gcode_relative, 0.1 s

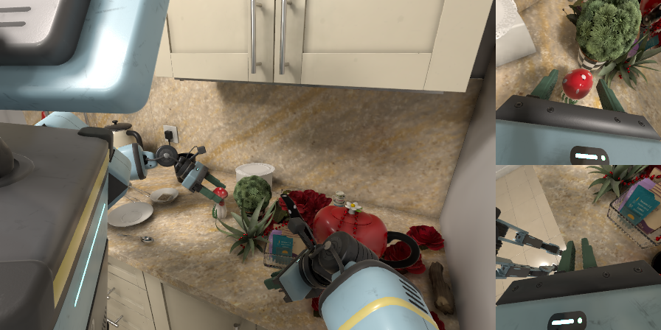R 395 118 83, -36 61 -71, 86 51 0, 14. L 362 509 96, 73 -30 -62, -38 -92 0, 73. Camera 215 -289 555, 27 87 -41, 95 -30 -1

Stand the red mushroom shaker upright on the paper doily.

T2 G91 G1 X0.0 Y0.0 Z0.0 A0.0 B0.0 C0.0 S45.3
